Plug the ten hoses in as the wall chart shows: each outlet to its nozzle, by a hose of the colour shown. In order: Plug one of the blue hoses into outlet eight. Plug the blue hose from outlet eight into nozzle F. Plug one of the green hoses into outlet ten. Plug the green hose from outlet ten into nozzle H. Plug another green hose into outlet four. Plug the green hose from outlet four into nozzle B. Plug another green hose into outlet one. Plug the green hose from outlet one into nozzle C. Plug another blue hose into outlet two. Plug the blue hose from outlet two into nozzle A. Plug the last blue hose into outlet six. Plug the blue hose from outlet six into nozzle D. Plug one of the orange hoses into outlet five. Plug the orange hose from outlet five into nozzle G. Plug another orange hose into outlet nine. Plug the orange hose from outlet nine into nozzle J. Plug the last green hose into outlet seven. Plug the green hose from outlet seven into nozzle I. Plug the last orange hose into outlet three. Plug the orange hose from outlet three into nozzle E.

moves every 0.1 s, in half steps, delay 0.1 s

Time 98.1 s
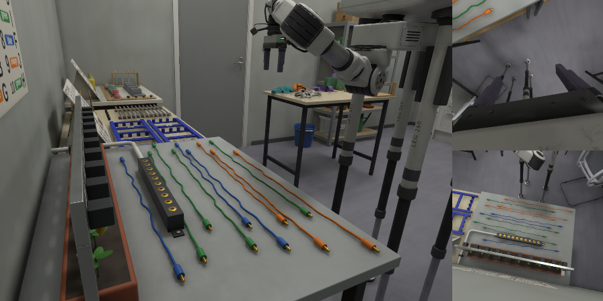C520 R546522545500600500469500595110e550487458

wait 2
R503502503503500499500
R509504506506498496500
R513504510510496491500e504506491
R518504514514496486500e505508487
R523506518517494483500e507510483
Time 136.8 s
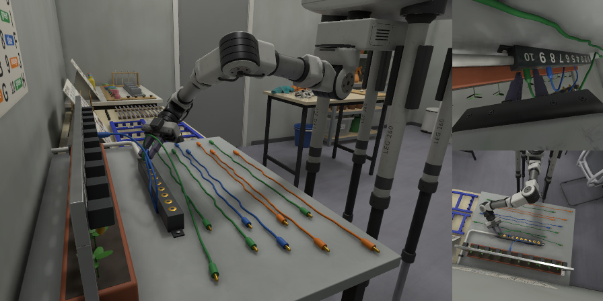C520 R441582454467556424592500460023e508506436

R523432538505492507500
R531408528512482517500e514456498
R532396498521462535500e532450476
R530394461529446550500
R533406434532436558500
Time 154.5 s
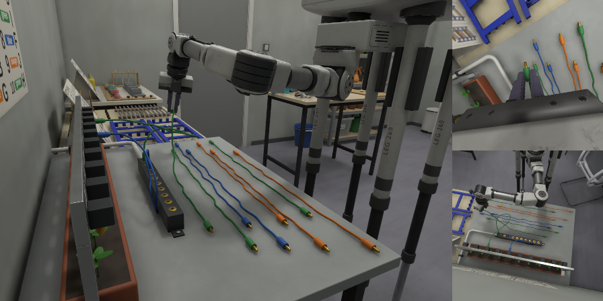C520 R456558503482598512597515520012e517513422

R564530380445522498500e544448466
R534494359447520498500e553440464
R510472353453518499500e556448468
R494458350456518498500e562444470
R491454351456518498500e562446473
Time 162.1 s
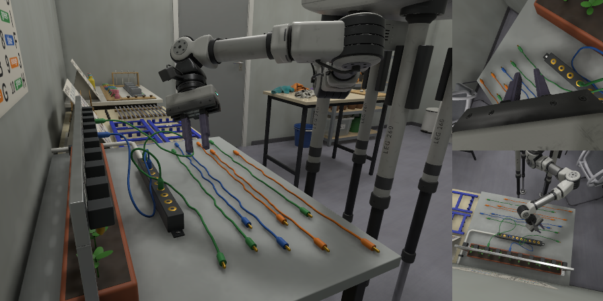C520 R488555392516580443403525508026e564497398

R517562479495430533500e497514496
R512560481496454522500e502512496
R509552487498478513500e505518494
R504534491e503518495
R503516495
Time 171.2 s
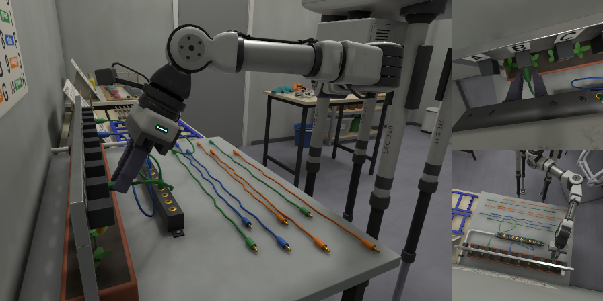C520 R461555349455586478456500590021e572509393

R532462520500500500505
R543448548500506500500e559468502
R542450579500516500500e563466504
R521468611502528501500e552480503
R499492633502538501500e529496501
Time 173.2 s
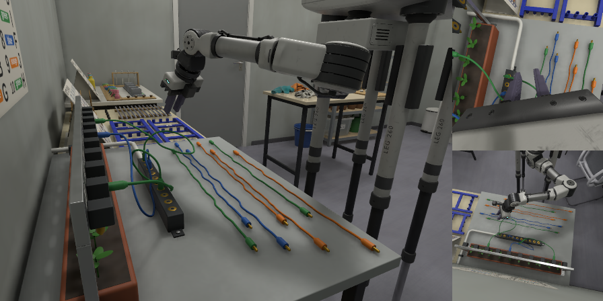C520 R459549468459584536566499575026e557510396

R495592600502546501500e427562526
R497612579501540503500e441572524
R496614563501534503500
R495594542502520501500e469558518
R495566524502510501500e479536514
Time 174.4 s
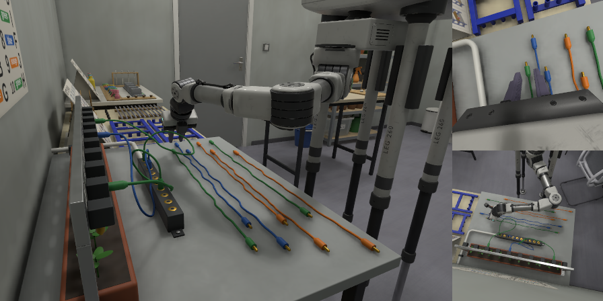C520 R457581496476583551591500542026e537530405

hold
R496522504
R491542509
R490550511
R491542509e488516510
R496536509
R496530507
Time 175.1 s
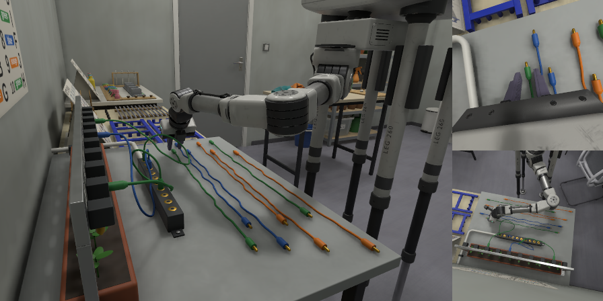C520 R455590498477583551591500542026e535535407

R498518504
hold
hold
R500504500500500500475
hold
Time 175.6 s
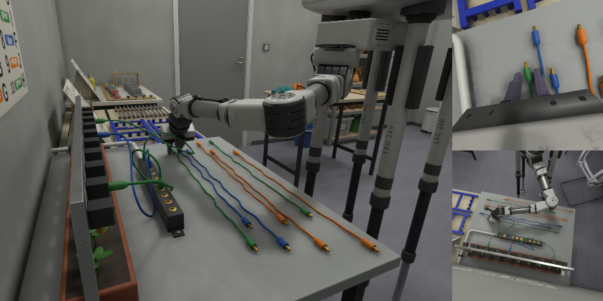C520 R455594499476583551591500542026e534536407

hold
hold
hold
hold
hold
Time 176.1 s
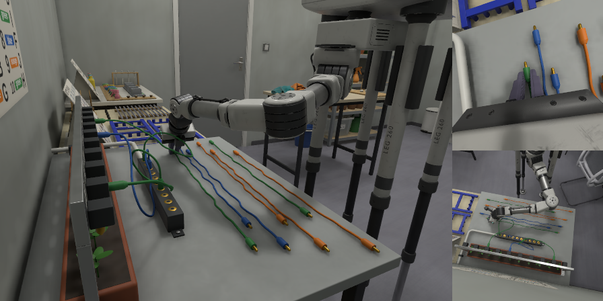C520 R455594499476583551591501542012e534536407

hold
R504480497
R507452490499502497500
R513416478494504499500e512442486
R520396468487506500500e511420487
R527384460473510500500e507396495
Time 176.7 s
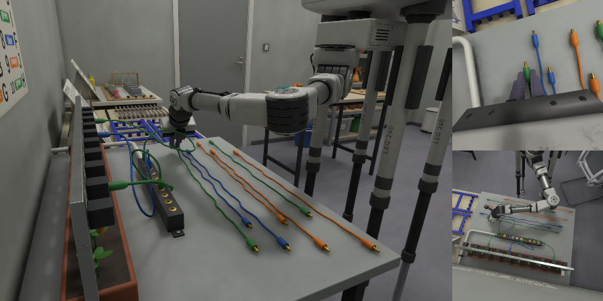C520 R456585497477584550591500541012e535531406

R534382454462516499500e504386504
R544388442453520499500e513376509
R553406428447524498500e525384508
R565454409445524499500e542408501
R572504395445522499500e556434490
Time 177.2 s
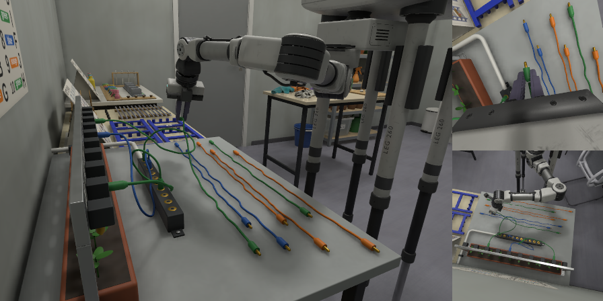C520 R464559485481594527595511529012e539504406

R568532380447522498500e563468480
R556530369448522497500e560494474
R532510362450520498500e555496478
R513486357451520500500e553502479
R500470355453518501500e549496486
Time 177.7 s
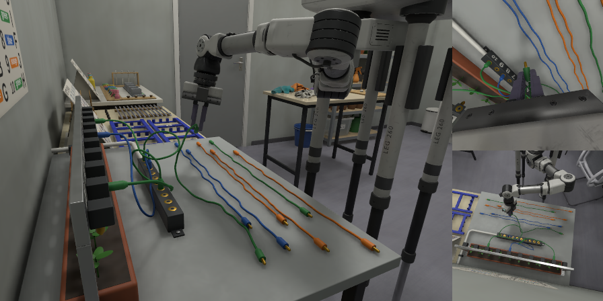C520 R480560453483597482598518501012e554495401

R493466356453518499500e552482490
R490464357453518499500e547492490
R490468357453518499500e548502488
R490496361451520500500
R489530369448522501500
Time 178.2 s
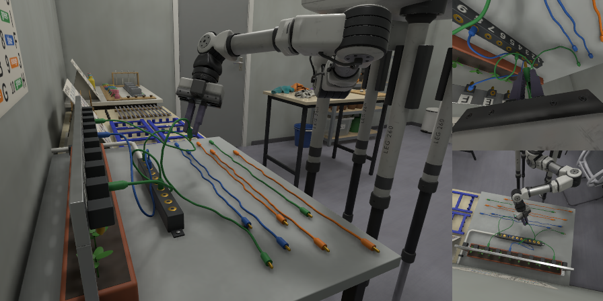C520 R479552418478583449597513479012e567494398

R488566394451520500500
R490586417457518501500
R487586436470512501500
R485572448482508500500
R485554459493504501500
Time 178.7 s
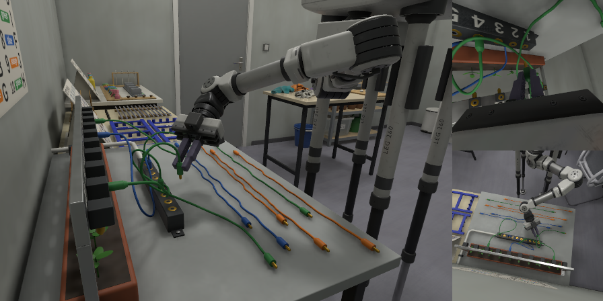C520 R477567393468559426592501461012e570500396

R487542467497502501500e493520496
R491524478
R494512490
hold
hold
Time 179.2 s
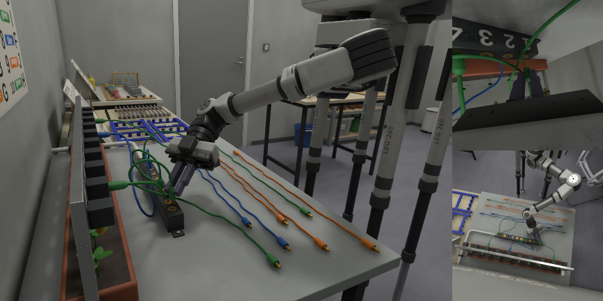C520 R474576385467557425592500460012e568505395

hold
hold
hold
hold
hold
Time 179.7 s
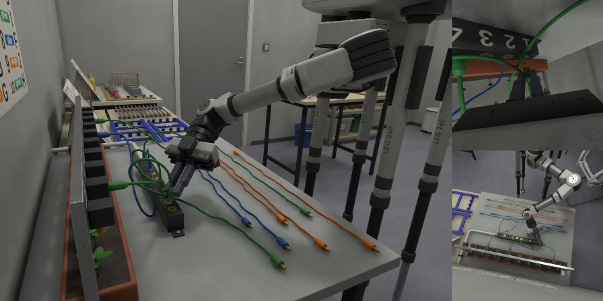C520 R474576385467557425591500460012e568505395

hold
hold
hold
hold
hold
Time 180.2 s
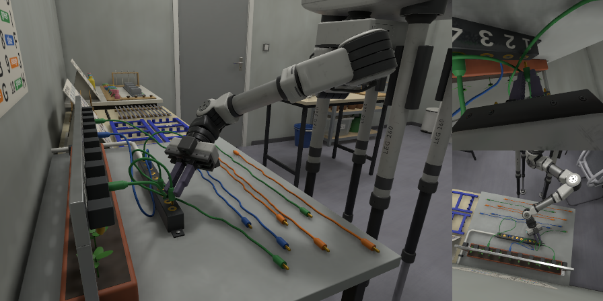C520 R474576385467557425591500460012e568505395

hold
hold
R500506500497500501500
R500510500
R500518500
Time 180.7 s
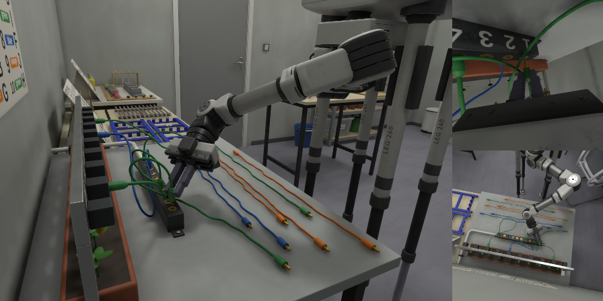C520 R474577385467556424592500460012e568505395

R500518500
R500520500
R500518500
R501522498
R501522498
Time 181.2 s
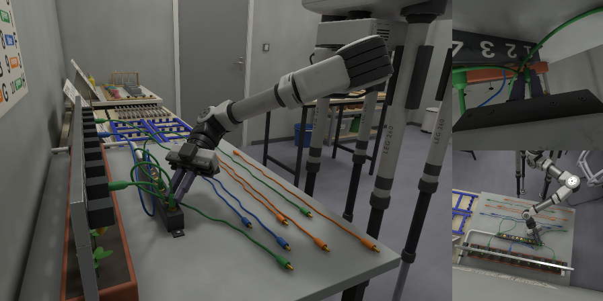C520 R474580385466555423591500460012e566508394

R501522498
R500526500
hold
R499520497
R501520498
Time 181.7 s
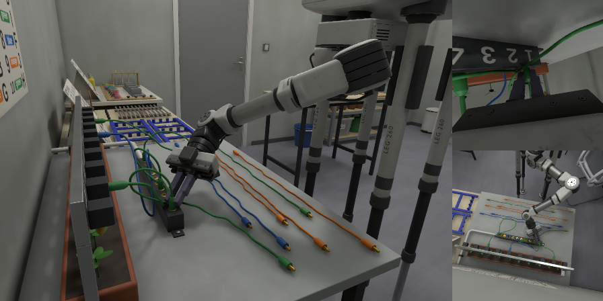C520 R474582385466554423592500460012e566509394

hold
R501522498
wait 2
R500502500503500499500
R500502500504500497510
R502502501504500497509
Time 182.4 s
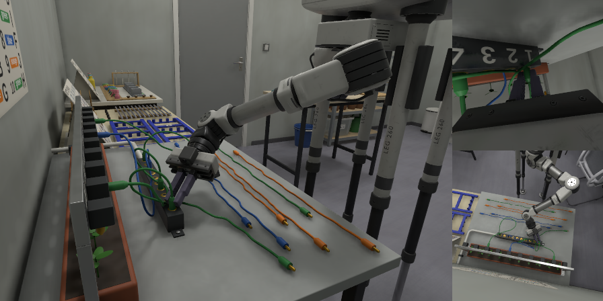C520 R474582385466554423592500460012e566509394

hold
R502502501503500499500
R501498503
R507482517
R515462532502498501505
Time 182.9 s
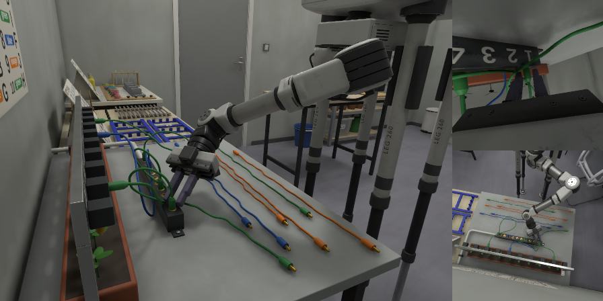C520 R474582386466555424592500460021e566509394

R524436541505490509500
R532422538512476521500
R534420517521458539500
R535430493528440552500
R533436478532432558500e534530490
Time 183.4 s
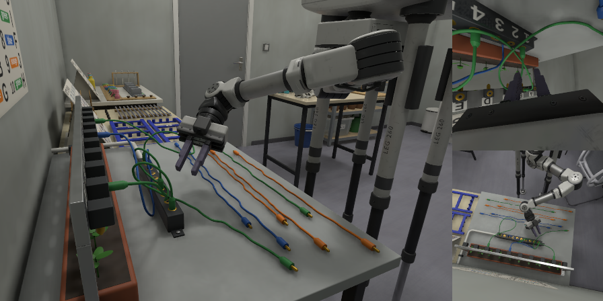C520 R481564393471557423596522480026e571505394

R532438476532430561500e531534491
R535442475530430562500e533506496
R536448473531430560500e534470503
R542460469529428559500e539460506
R548472466524426559500e545474504
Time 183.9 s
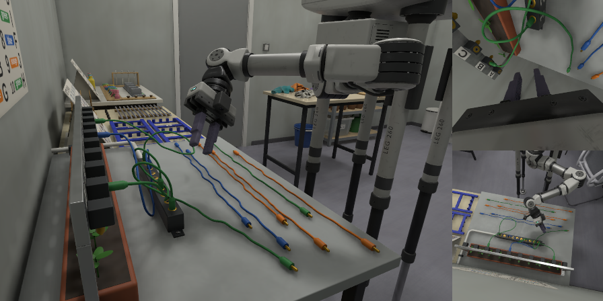C520 R490550387484567428564563545026e580507393

R556488459521424557500e551482505
R558496455520422554500e552494503
R561502454518420554500e551494505
R561504454514420554500e547500505
R561506454508418551500e542486510
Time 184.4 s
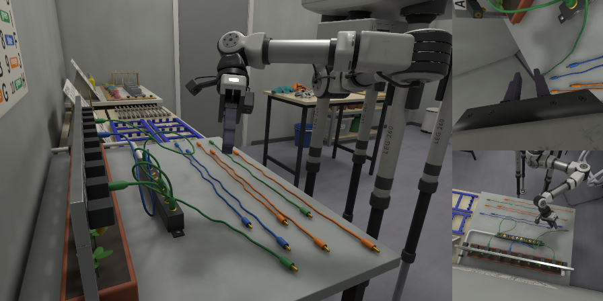C520 R505548376497575434487565575026e593503394

R557510457505416549500e535496506
R553522461501414547500e523504503
R546536465499414547500e515506501
R539550470496414545500e503508499
R535558475494414544500e499512497
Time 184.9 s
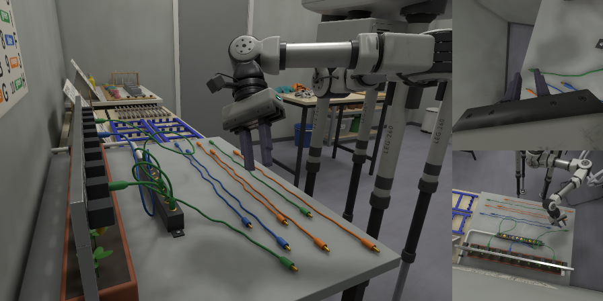C520 R518553366511578439418542539026e601503395

R532566480492412543500e494520495
R532568480492414543500e497516496
R530574479493420541500e503534495
R529576478494430535500e508552493
R520572481497454523500e510552494
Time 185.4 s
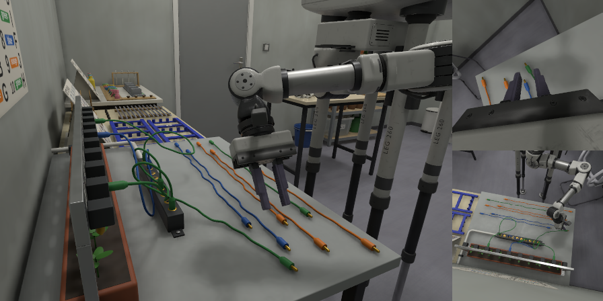C520 R526568361523581446404511475026e601508394

R512558486499478511500
R504534491498494504500
R502516496
R501504498
hold
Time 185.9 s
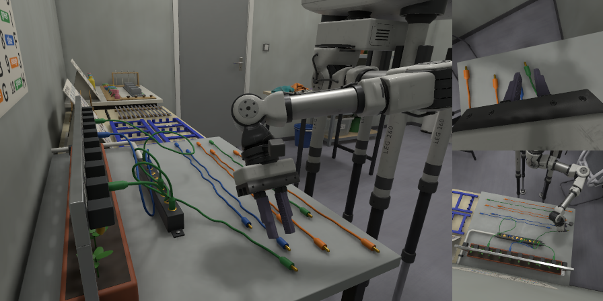C520 R529581358526583450411500454026e602517393

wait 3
R504522496500488500500
R510542489500480500500
R511552487502480501500
R508544488500488500500
R506536492500494500500
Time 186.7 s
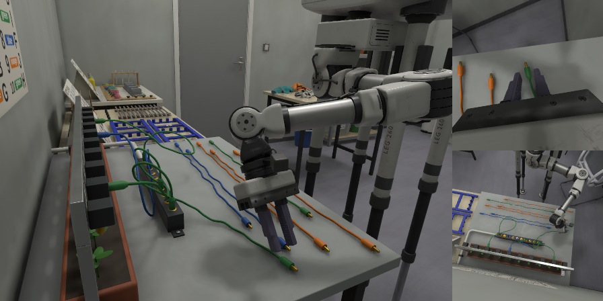C520 R530588356531583453416500446026e600521392

R505530494e498510499
R504518497
hold
hold
R500500500500500500474
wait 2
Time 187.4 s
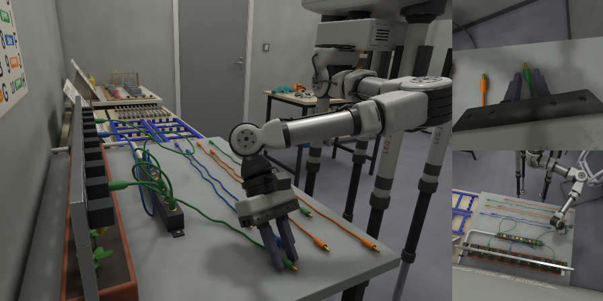C520 R531594355532583454418500443026e599524392

hold
hold
hold
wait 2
R496478504
R490452511500502500500
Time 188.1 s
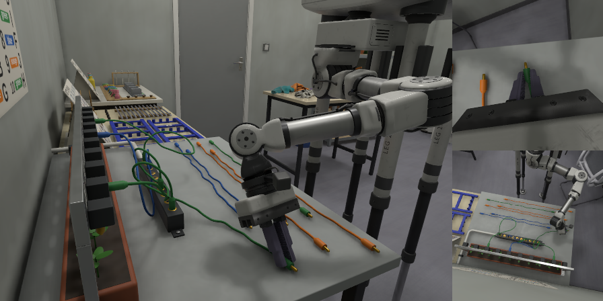C520 R531594355532583454418500443013e599524392

R480420517500510500500e504456502
R471400517500524500500e504440504
R453388515500548500500e512434508
R436388513500570500500e519436512
R421392515500584500500e521446512
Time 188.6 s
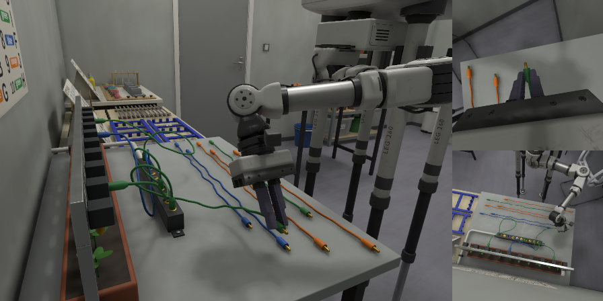C520 R527577358526583450412500453013e600513393

R412402517500588500500e517460511
R398422521502590501500e504476506
R385442526502592501500e489492499
R372468533499592502500e470512492
R366490536499590502500e455528487
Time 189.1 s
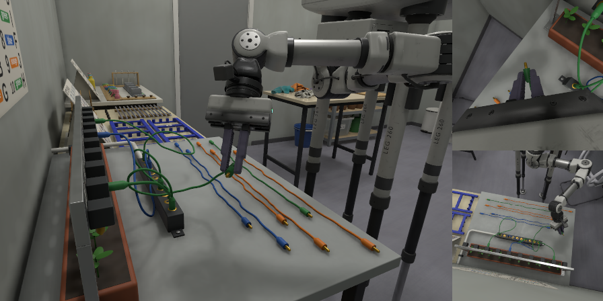C520 R505553362487583446403500525013e602504395

R366504536499584502500e438536485
R370508532501578503500e431540486
R388514518501560503500e431534490
R409520504502540501500
R433520491500520500500
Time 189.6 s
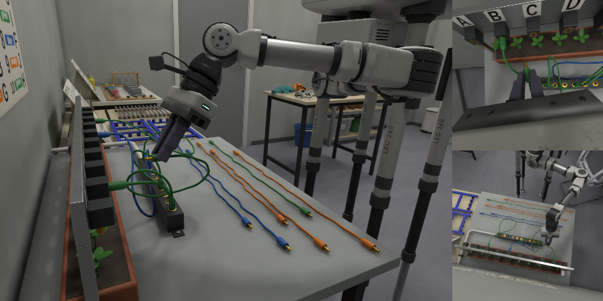C520 R472550370453583469445500583012e587511392

R453518488
R472512489
R487508494500500500500
R495504497
hold
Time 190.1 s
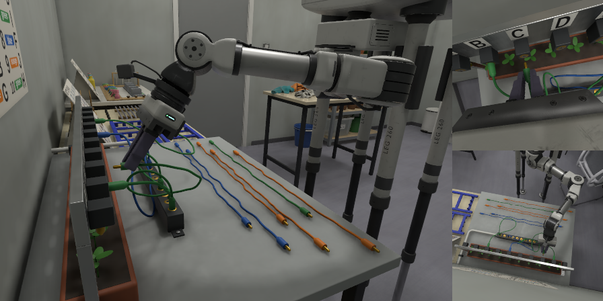C520 R458554368450583475456500590012e577515392

hold
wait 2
R498498499502500496500
R494498499504500491500
R487498496505500489500
R479500492
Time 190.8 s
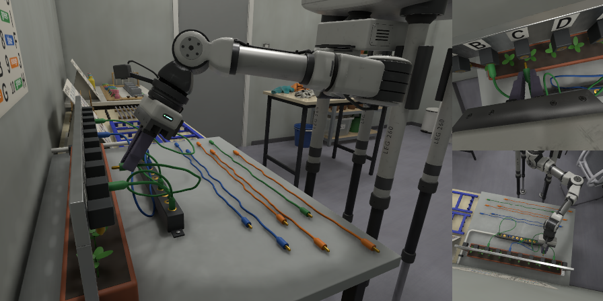C520 R458554368451584476456500590012e575515392

R477502488
R475502488
R472502489
R478502491
R481502493
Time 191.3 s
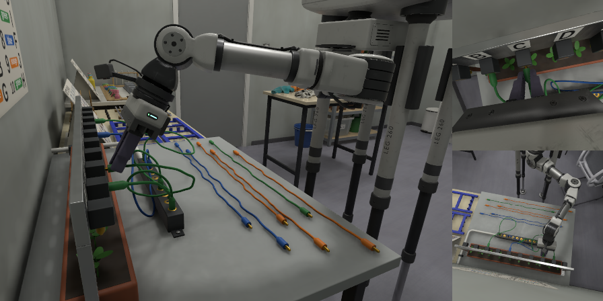C520 R454554366455587478456500590012e567515393

R487502496
R485502495
hold
R483502494
hold
hold
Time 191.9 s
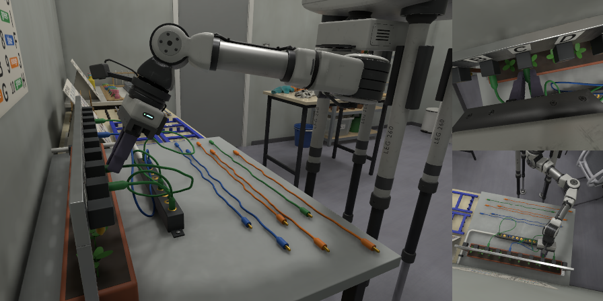C520 R453554366456587478456500590012e566515393

hold
R500502500499500502500
R503500504498500504510
R503500504498500504509
hold
hold
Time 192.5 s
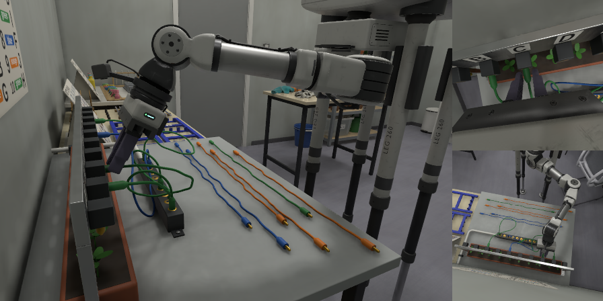C520 R453554366455586477456500590021e567515393

R504498502
R518482509
R535462519500502500505
R546448547500508500500e551476496
R544448578500516500500e555474498
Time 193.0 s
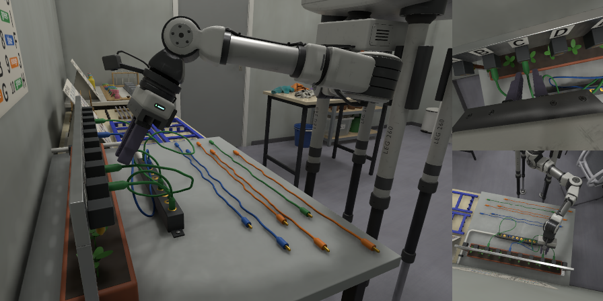C520 R457549369454586478457500590024e571513393

R526470613502528501500e538484499
R506494637502538501500e519502498
R493506650502544501500e501510498
R490508651502546501500e489510499
R492508652502544501500e478512500
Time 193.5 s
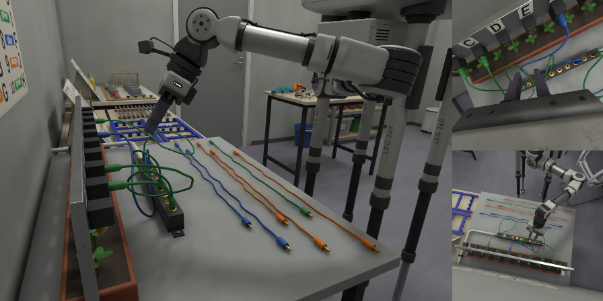C520 R461544396450586490480500598026e579511392

R492506652502544501500e469516500
R494506653502544501500e461510503
R494508651502546501500e453510506
R495508649501544503500e447512507
R495506649501544503500e439512510
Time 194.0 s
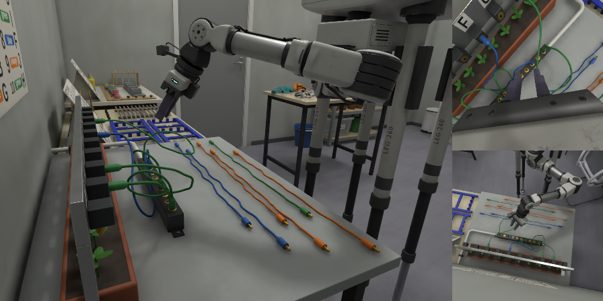C520 R459546438449585512522499598026e570513393

R495506649502544501500e429504516
R495506649502544501500e422504522
R496506648502544501500e417504528
R496508648502544501500e412508534
R497518646502544501500e409518540
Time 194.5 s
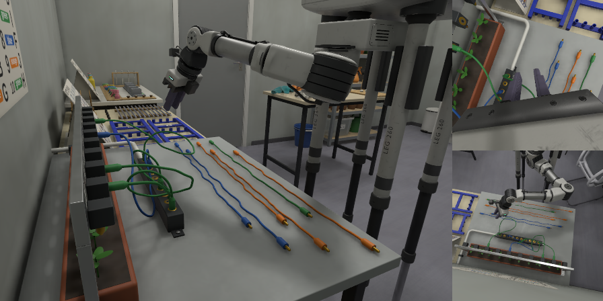C520 R458548475456584531557499582026e552514398

R498534640501546503500e411528545
R500562623503546504500e426540541
R501590603504546502500
R500610582502540501500
R498616564501534503500e461572534
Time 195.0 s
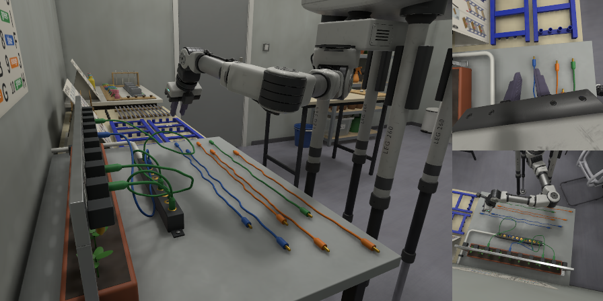C520 R458562507471583547584499554026e531523408

R497596543501520503500e478554522
R497568523500508500500e489536513
R497536510500502500500e494518508
R498516504
R497504501
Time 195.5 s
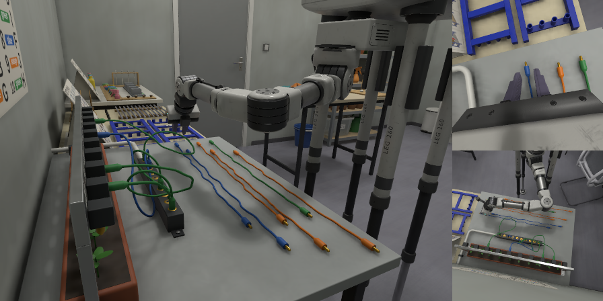C520 R457581515477583551591500542026e525535414

R500502500
hold
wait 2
R494520504
R490542506500502500500
R491550509
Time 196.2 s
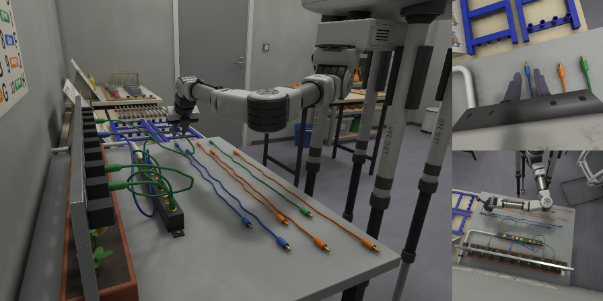C520 R456582515476583551590500543026e525536414

R493542510
R494536508
R496530507e494508508
R498518504
hold
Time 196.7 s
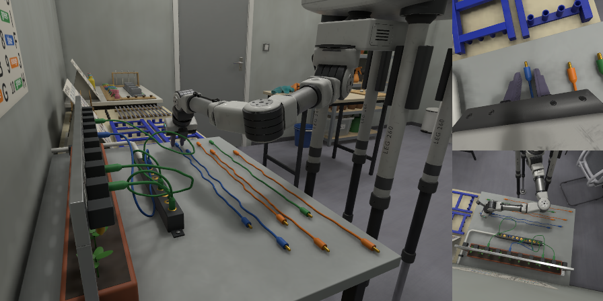C520 R455593518477583551591500542026e524542417

hold
R500502500500500500474
hold
hold
hold
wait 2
